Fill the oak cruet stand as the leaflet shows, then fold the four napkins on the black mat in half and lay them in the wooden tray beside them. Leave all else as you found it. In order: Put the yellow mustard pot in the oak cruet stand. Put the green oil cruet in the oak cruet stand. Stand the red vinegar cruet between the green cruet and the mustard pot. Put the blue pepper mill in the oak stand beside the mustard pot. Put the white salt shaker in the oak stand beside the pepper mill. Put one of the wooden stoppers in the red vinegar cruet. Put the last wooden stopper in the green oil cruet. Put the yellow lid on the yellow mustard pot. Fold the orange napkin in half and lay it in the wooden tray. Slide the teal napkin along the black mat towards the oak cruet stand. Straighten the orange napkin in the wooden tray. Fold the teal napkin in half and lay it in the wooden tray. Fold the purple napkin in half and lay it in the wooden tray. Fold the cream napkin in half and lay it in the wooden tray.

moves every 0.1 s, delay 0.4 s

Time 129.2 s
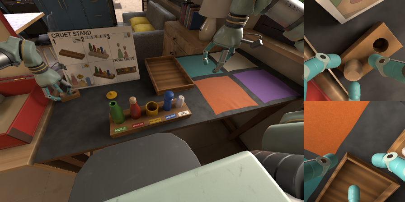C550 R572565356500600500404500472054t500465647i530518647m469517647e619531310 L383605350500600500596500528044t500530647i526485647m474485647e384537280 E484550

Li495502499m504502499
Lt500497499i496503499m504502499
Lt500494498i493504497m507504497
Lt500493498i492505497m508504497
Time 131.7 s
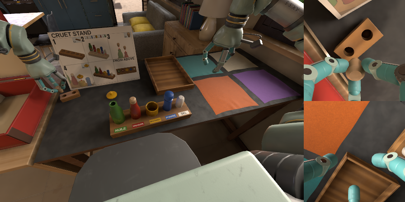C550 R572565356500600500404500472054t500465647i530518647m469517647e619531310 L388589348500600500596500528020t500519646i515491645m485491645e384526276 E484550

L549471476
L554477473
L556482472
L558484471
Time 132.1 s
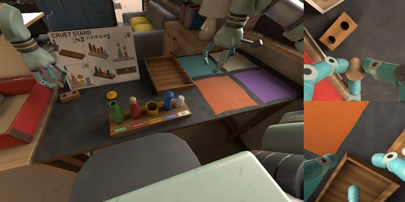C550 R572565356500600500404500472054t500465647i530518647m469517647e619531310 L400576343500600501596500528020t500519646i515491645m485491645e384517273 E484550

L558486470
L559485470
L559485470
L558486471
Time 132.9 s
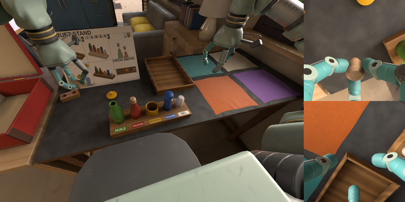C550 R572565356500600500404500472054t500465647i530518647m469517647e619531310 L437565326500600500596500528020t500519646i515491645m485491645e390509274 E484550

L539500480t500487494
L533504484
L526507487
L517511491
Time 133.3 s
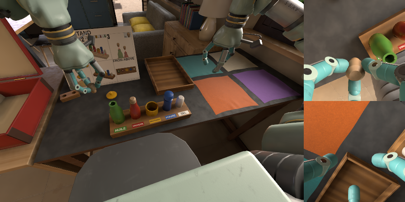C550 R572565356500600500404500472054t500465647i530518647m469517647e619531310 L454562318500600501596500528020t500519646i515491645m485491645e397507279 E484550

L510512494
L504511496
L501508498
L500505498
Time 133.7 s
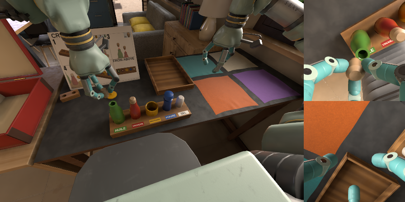C550 R569570361500600500404500472054t500465647i530518647m469517647e616535314 L462568318500600500596500528020t500519645i515491645m485491645e398513288 E484550

hold
hold
hold
hold
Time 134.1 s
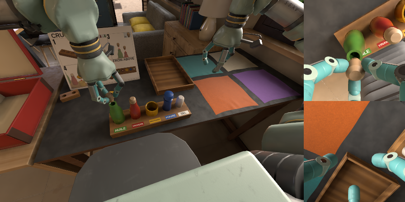C550 R569570361500600500404500472054t500465647i530518647m469517647e616535314 L464572317500600500596500528020t500519645i515491645m485491645e399515290 E484550

hold
hold
L499499499
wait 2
L499500499
L498501499
L498503499
L498504499
L499505498i487510492
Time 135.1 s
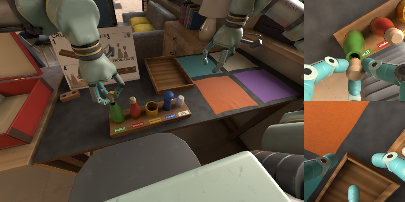C550 R569570361500600500404500472054t500465647i530518647m469517647e616535314 L464572317500600500596500528020t500519645i515491645m485491645e399515290 E484550

L499506498
L499507498
L499507499
L500507499
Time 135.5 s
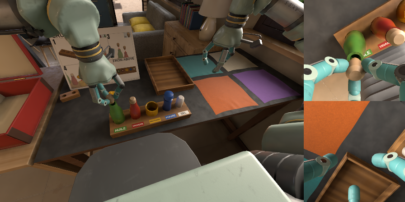C550 R569570361500600500404500472054t500465647i530518647m469517647e616535314 L463574317500600500596500528020t500519645i515491645m485491645e398516290 E484550

L500507499
L500507498
L499506498
L499505499
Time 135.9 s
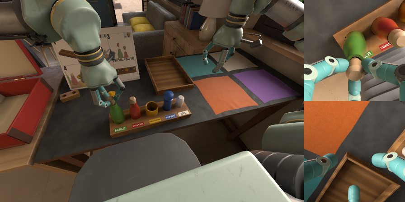C550 R569570361500600500404500472054t500465647i530518647m469517647e616535314 L463576317500600500596500528020t500519646i515492645m485491644e398517291 E484550

L499504499
L499503499
L499504499
L499504499
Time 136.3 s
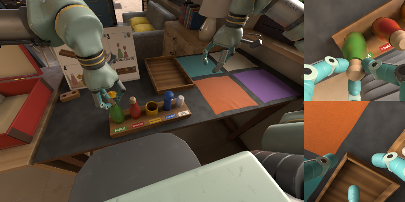C550 R569570361500600500404500472054t500465647i530518647m469517647e616535314 L463579317500600500596500528020t500519646i515492645m485491644e398519291 E484550

L499505499
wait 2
L499503499
L499501499
L499500499
L499499499
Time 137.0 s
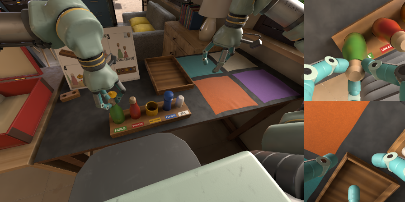C550 R569569357500600500403500474054t500465647i530518647m469517647e615534310 L463578315500600500596500526019t500519645i515492645m485491644e396519291 E484550

Lt500487494i486509493m513509493
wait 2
Lt500494497i493505496m507505496
Lt500501500i500501500m501500500
Lt500501500i501499500m499499500
Lt500502500i502499500m498498500
Lt500503500i503498500m497498500
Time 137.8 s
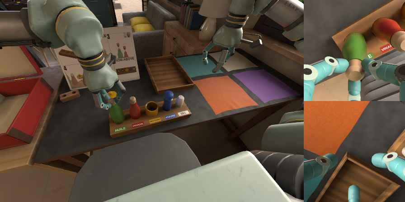C550 R569570361500600500404500472054t500465647i530518647m469517647e616535315 L463579317500600500596500528020t500520645i515491645m485491645e397519291 E484550

Lt500506500i507496500m494497500
Lt500506501i507496501m494497501
Lm494497501
Li503498501m496498501
Lt500501500i502499501
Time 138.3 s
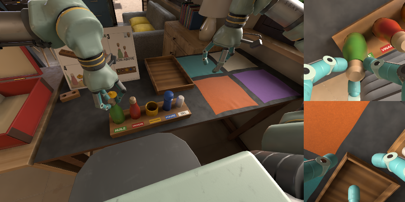C550 R569570361500600500404500472054t500465647i530518647m469517647e616535315 L463579317500600500596500528029t500524646i519489645m481489645e398519291 E484550

Lt500501500
hold
Lm499500501
hold
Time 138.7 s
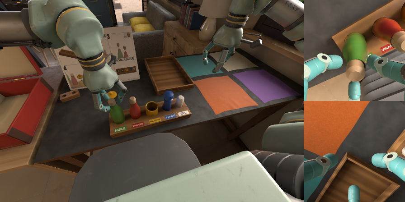C550 R572565356500600500404500472054t500465647i530518647m469517647e619531310 L466574312500600500596500528041t500529646i525486647m475486647e401514287 E484550

hold
L500496498
L500492498
L500486498
L499480499
L497476502500499500500
L496474506500497500500
L491479515500493500500
L487486525500489500500
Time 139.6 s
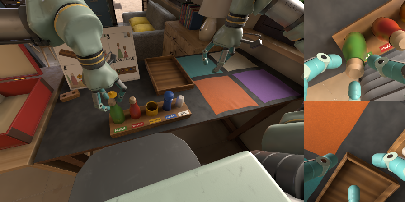C550 R572565356500600500404500472054t500465647i530518647m469517647e619531310 L466572312500600500596500528041t500529646i525486647m475486647e401512286 E484550

L482494536500485500500
L478501543500483500500
L477506547501482500500
L476511547501482500500
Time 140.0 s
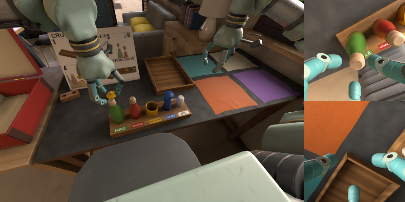C550 R569570361500600500404500472054t500465647i530518647m469517647e616535315 L462570320500600500595500532041t500529646i525486647m475486647e399513289 E484550

L478516545501483500500
L479521542501484500500
L481527538500487500500
L483531535501489501500
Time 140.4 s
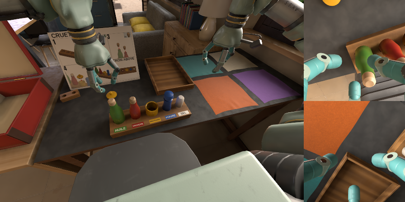C550 R569570361500600500404500472054t500465647i530518647m469517647e616535315 L455570334500600500587500549041t500529646i525486647m475486647e400515291 E484550

L484534533501490501500
L485535530501491500500
L488534524501492500500
L490533518
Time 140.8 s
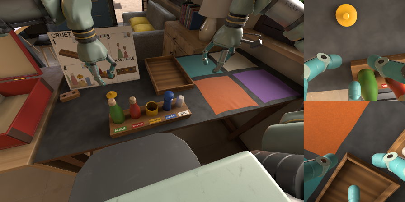C550 R569570361500600500404500472054t500465647i530518647m469517647e616535314 L449577348501600499577500564041t500529646i525486647m475486647e402521295 E484550

L494532510501497500500
L497531505
L499528501500499500500
L499525499
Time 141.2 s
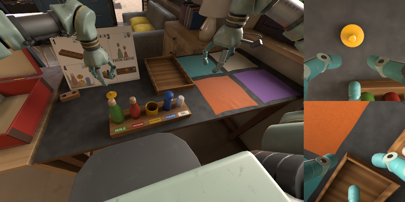C550 R569570361500600500404500472054t500465647i530518647m469517647e616535314 L444589357500600500570500571041t500529646i525486647m475486647e404529299 E484550

L499518499
L499512499
L499506499
hold
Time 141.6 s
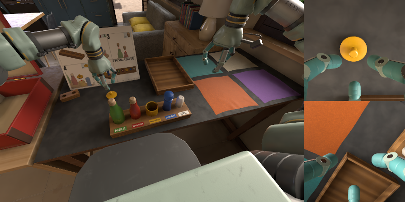C550 R569570361500600500404500472054t500465647i530518647m469517647e616535314 L443599360500600500569500572041t500529646i525486647m475486647e404535301 E484550

L500500498
hold
hold
hold
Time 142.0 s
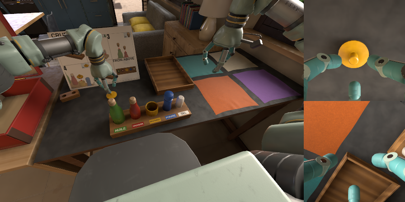C550 R569570361500600500404500472054t500465647i530518647m469517647e616535314 L443603360500600500569500572041t500529646i525486647m475486647e404537301 E484550

L499500499t500499500i498501499m503501499
L499502499t500494498i492505497m509505497
L499506498t500499499i498501499m503501499
L499510498t500494498i492505497m508504497
L499513498t500500502i502499502m498499502
L499515498t500498500i497502499m504502499
